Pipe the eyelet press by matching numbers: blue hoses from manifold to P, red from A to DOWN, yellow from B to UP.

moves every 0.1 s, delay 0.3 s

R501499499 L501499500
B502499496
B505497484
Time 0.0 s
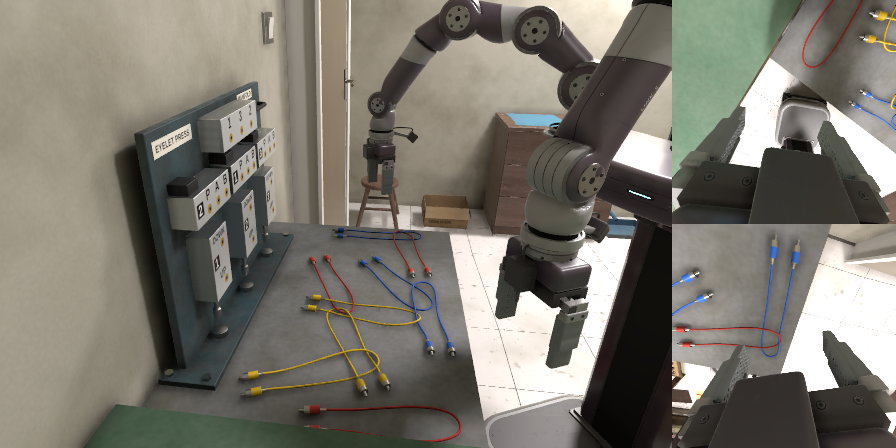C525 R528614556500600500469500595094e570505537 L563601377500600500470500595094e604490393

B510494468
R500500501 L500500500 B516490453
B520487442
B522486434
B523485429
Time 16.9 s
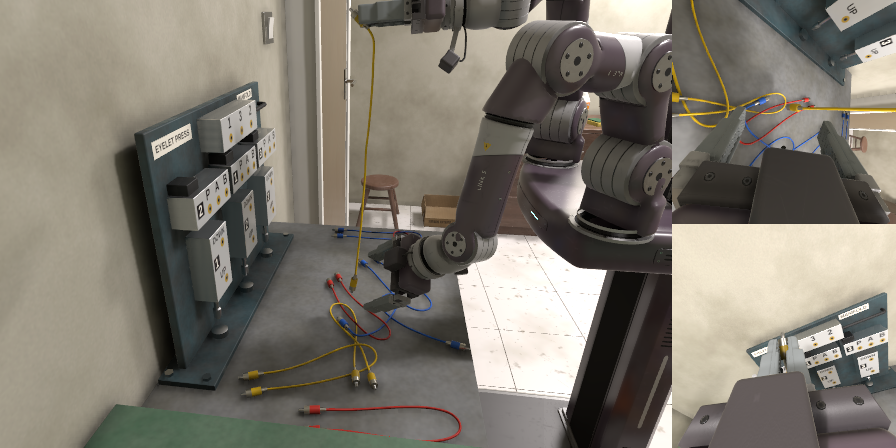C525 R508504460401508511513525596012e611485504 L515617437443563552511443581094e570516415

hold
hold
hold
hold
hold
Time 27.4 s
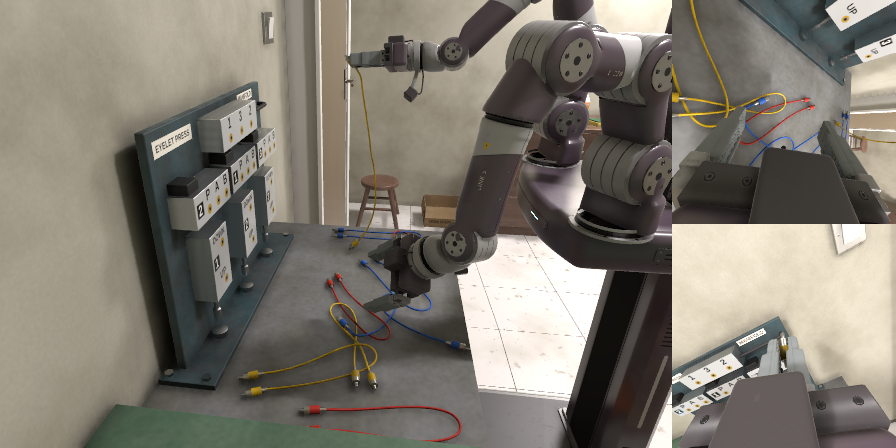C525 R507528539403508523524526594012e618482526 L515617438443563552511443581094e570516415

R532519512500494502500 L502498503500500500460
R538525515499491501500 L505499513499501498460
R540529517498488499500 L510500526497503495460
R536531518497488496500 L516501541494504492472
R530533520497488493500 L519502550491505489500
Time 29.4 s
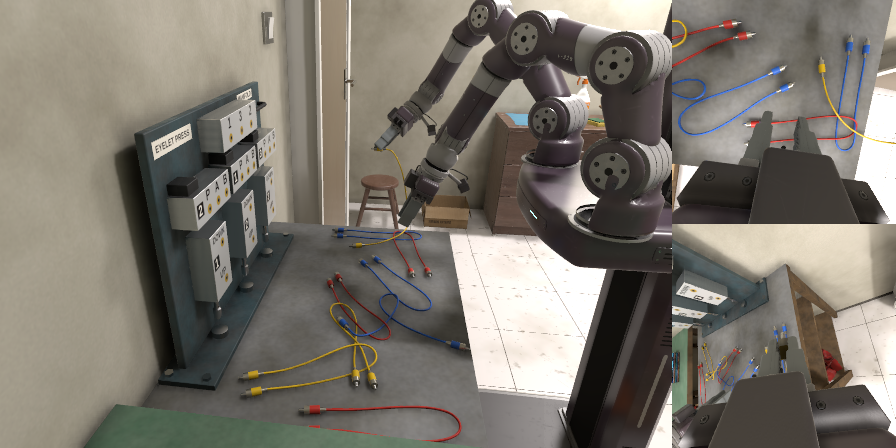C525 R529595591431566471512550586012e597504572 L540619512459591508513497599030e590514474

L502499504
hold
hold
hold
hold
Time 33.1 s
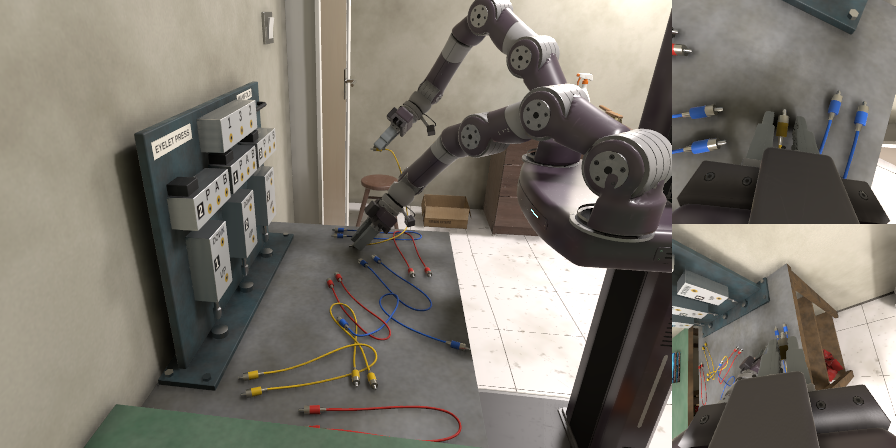C525 R528595590431566471512550586012e596504572 L512648535436576490484500599027e578561495

hold
hold
R498500493 L501499497
R493502482 L500486497
R487504468499500500500 L498470492501500499500
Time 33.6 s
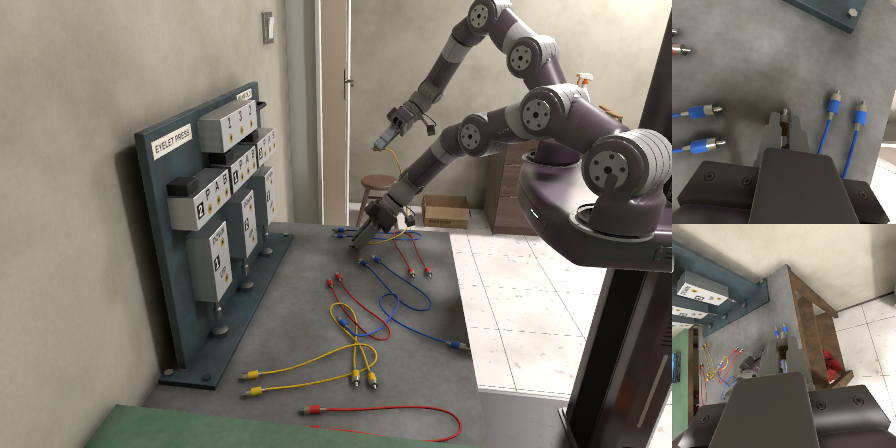C525 R528595590431566471512550586012e596504572 L512648535436576490485499599012e578561495

R483505455 L495461481503501500500
R481507447499500501500 L490460470505502500500
R480508445498500501500 L486463463506502500500
R479508446 L484466458507502500500
R478508447497500501500 L483467455508503500500
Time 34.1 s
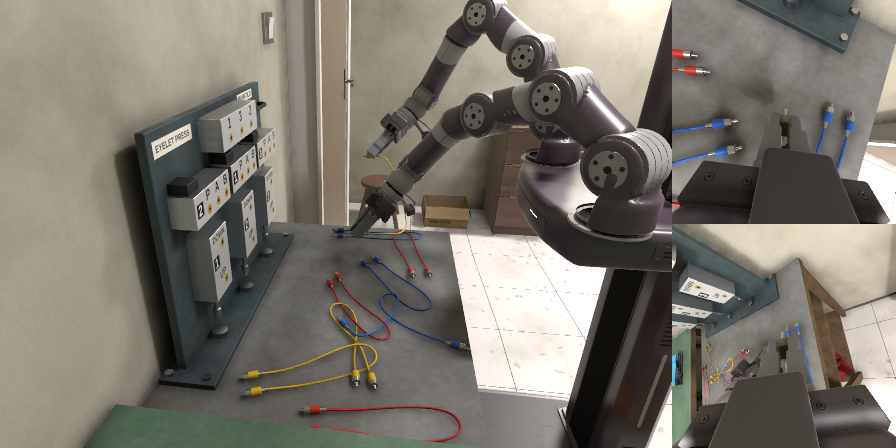C525 R522598576431566470512551585012e592503566 L510636530436577494486496599012e578550491

R479508447497500501500 L483467453510504500500
R479508446497500501500 L483467453511504500500
R478508446 L483467453511504500500
R478508447497500501500 L482468453511504500500
R478508447497500501500 L482468453511504500500
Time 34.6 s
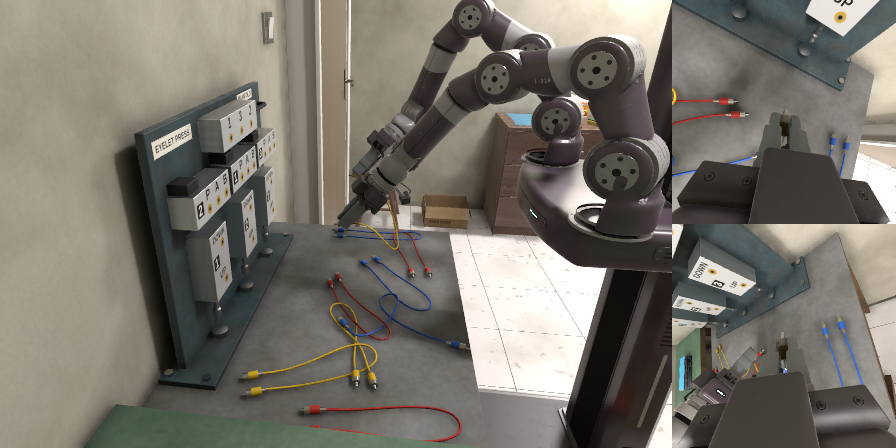C525 R510603547430564468512555583012e582505553 L501618508436576511493481598012e576529470

R478509447497499501500 L482468454512504500500
R477508447497500501500 L481468454512504500500
R476508447497500501500 L481469454511505500500e491483470
R476508448497500501500 L480468454511505500500
R475508448 L479469455511504500500
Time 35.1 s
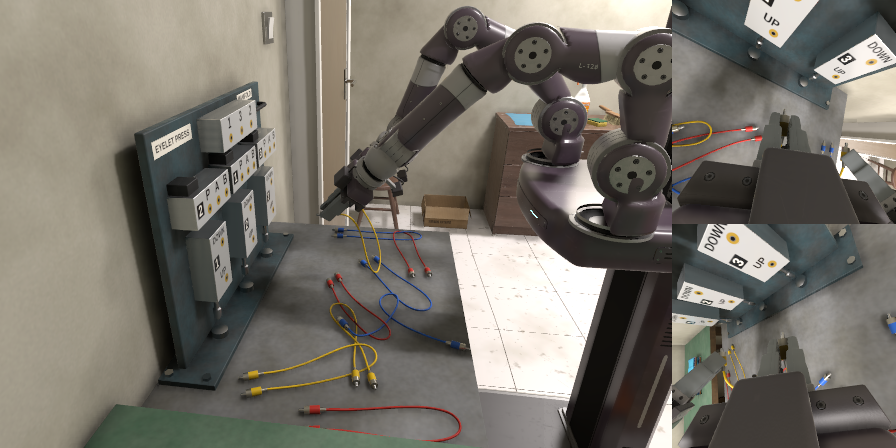C525 R498608519430562464511559580012e572510537 L491601483438572532501460592012e578517448

R474508449498500501500 L477469456510503500500
R471507451498500501500 L475469457509503500500
R466507457498500501500 L469472462508503500500
R459505466498500501500 L461477472507503500500
R458503479498500501500 L460485483505502501500
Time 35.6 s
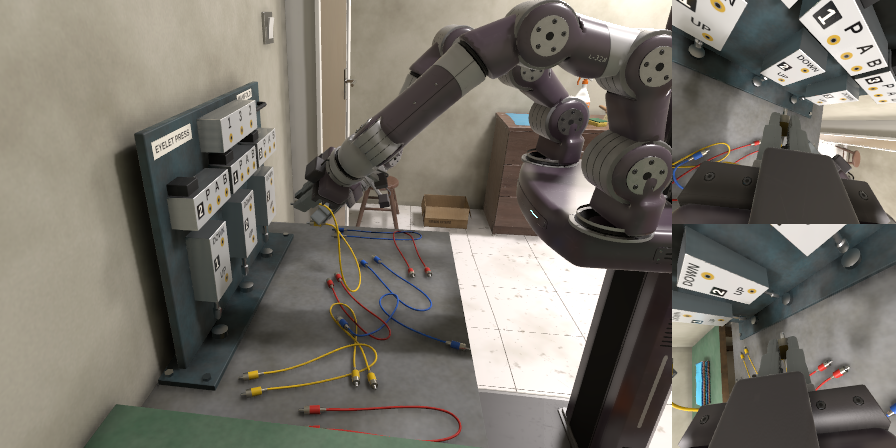C525 R485613491430560462511562578012e564519520 L479585459441564550508443582012e572510432

R465501493 L467492495
R477499502 L479496503
R490497504 L491497504
hold
hold
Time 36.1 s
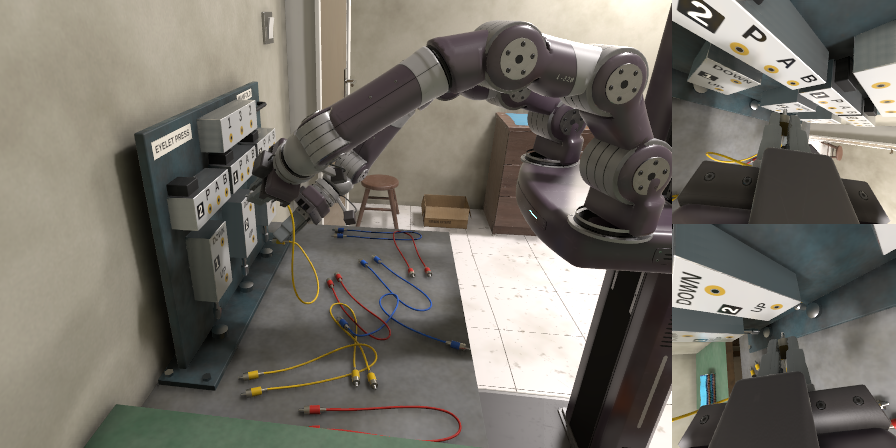C525 R466616478430559460511564576012e557534512 L462577447444559558511436576012e558516423

hold
hold
L501499502
R501499503 L502499503
R502499503 L502498504
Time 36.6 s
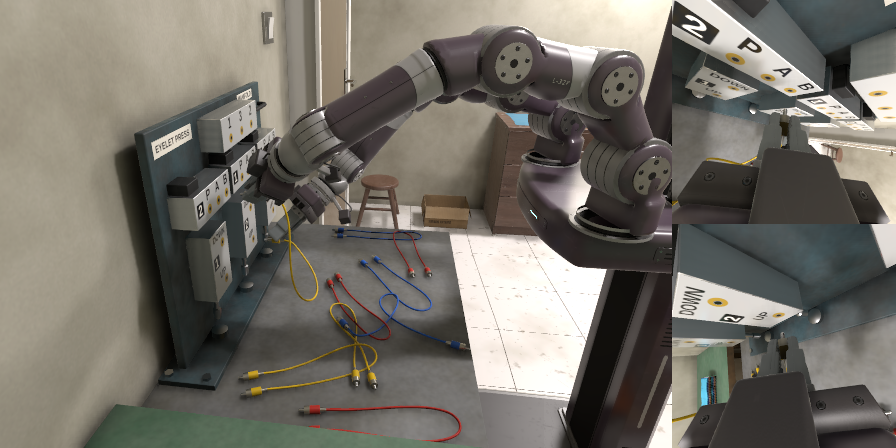C525 R463615478429559460511564576012e556536512 L459576448443559558511436576012e556517423

hold
hold
hold
hold
R494498500 L493498501
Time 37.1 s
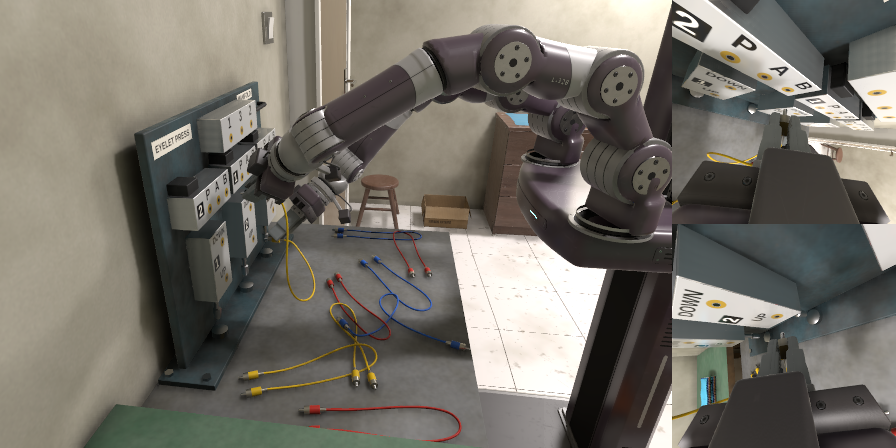C525 R463615479429559460511564576012e556536512 L459576449443559558511436576012e556517424

R488498499 L486498502
R488499500 L486499502
R491499501 L490499502
R494498502 L493497502
R495498502 L494497502500500500500
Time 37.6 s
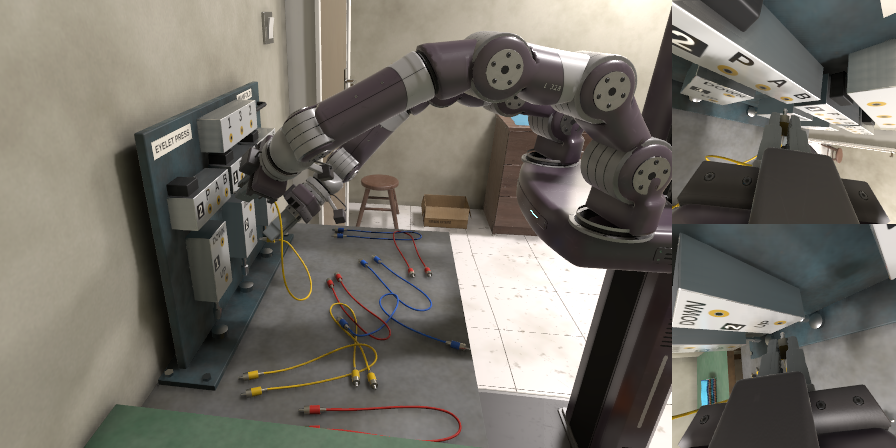C525 R460615479429559460511564576012e555538512 L455576449444559558511436576012e554519424

R494499502 L494498502
R492499502 L491498502
R491499502 L489498502
R489499503 L488499503
R489499503 L488499503
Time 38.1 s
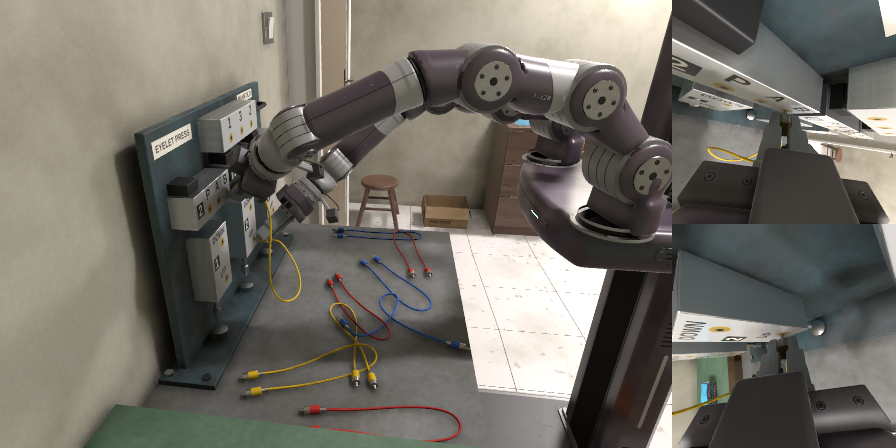C525 R457615479430559460511564576012e553542513 L452576450445560558510436576012e550523424

hold
hold
hold
R495499501 L495500503
R500499501 L500501503
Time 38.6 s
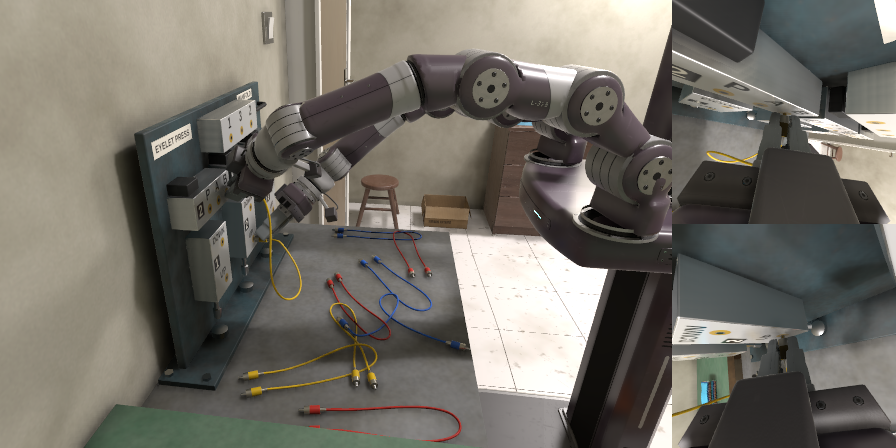C525 R456615479431559460510564576012e553544513 L451576449445560558511436576012e548526424

R501499501 L501501503
R500499501500501500510 L501501503500500501510
R500499501500500500507 L500500503500500500507
R503500499 L503500502
R515502494 L517502502
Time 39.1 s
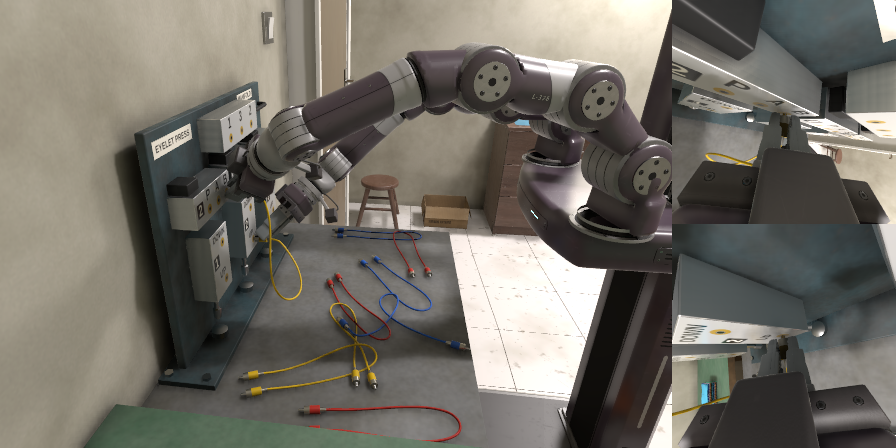C525 R456615479429559460511564576014e553542513 L451576450444559558511436576015e550523424

R525506490 L529506503
R520504493e504493495 L524503503e515492502
hold
R502501500
L500500501
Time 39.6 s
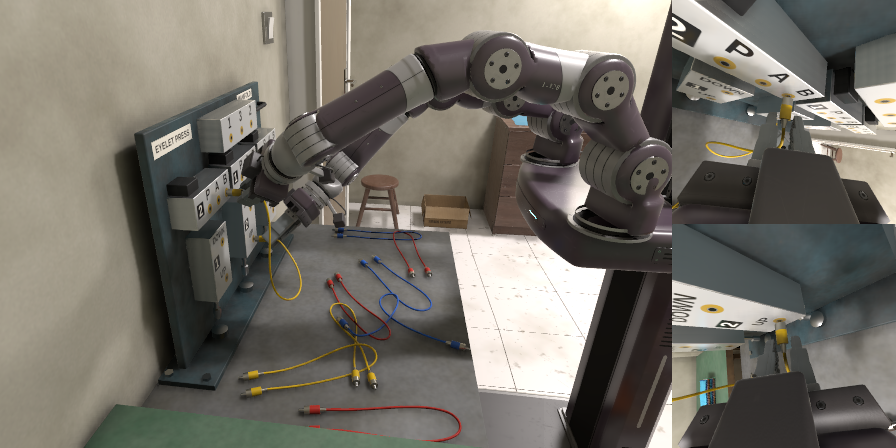C525 R462617477430559460511564576019e555539511 L458578451443559558511436576019e554519425

hold
L503498500500500500481
hold
hold
hold
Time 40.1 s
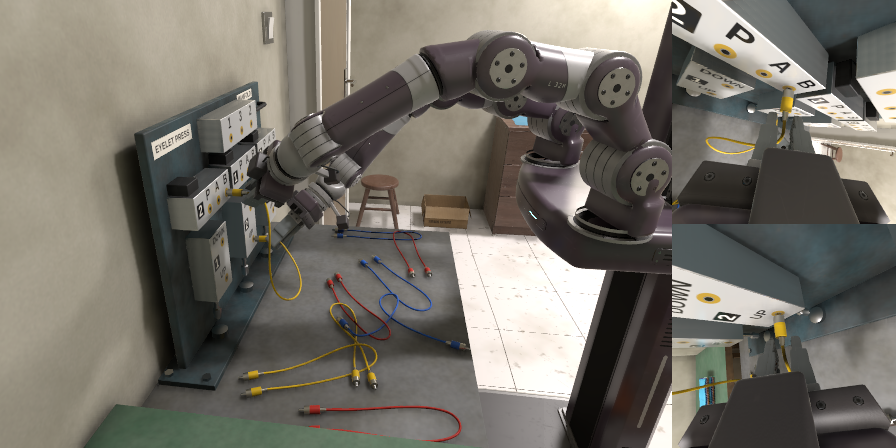C525 R462618476430559460511564576019e555538511 L459579451444559558511436576019e556519425

L500499501
L496499502
L491499503
L486498503
L483498503
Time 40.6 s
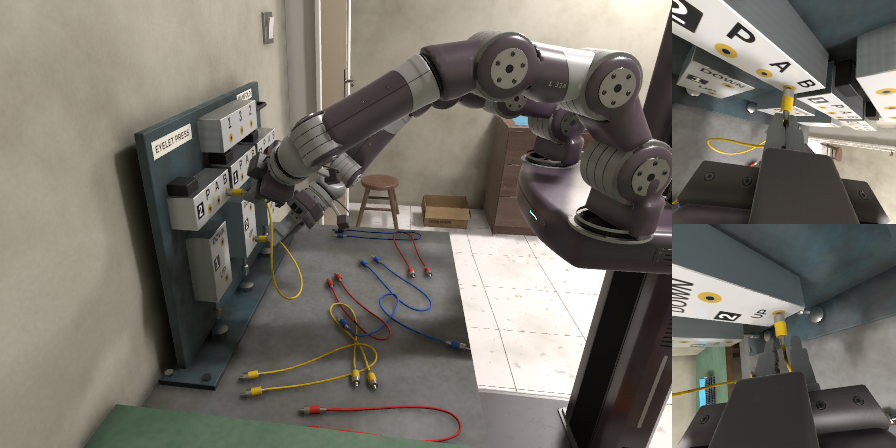C525 R463617476430559460511564576019e555538511 L459578451444559558511436576005e556519425

L484501504500499502500
L486501504
hold
L489499503
L495498502
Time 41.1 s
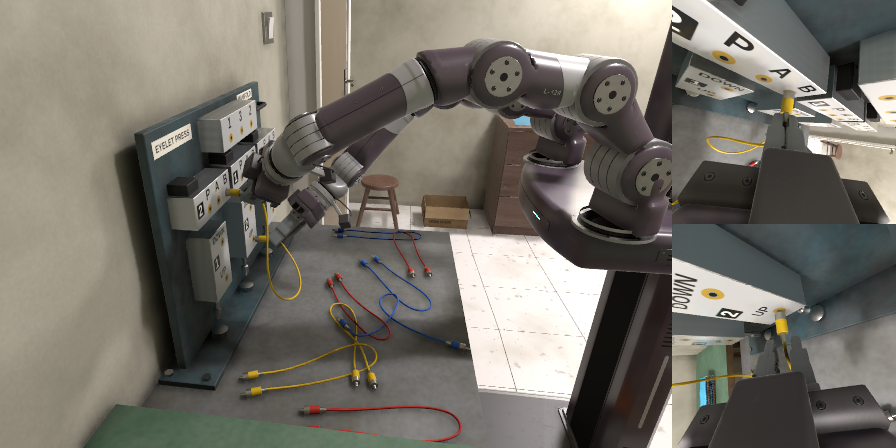C525 R464617476429559460510564576019e555539511 L457579451445560559511435576006e553522424

L502497501
L503497501
L503497501
L503497501
hold
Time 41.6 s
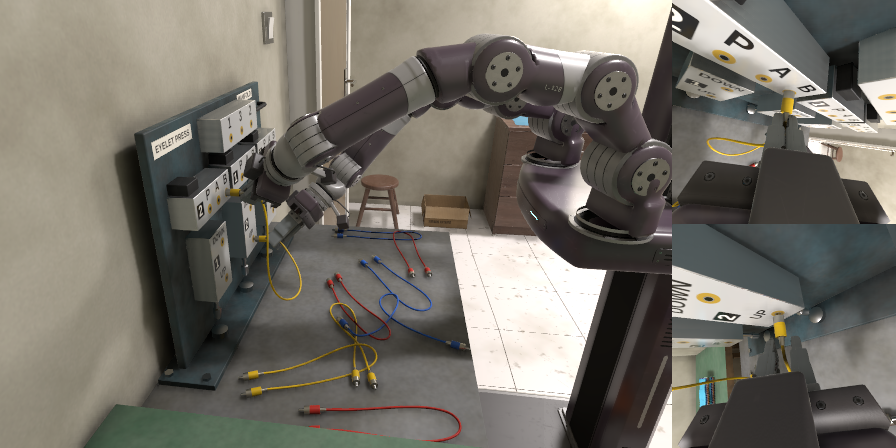C525 R462617476430559460511564576019e555539511 L457579451444559558511436576006e554520425

hold
hold
R503498500
R504498500
R504498500
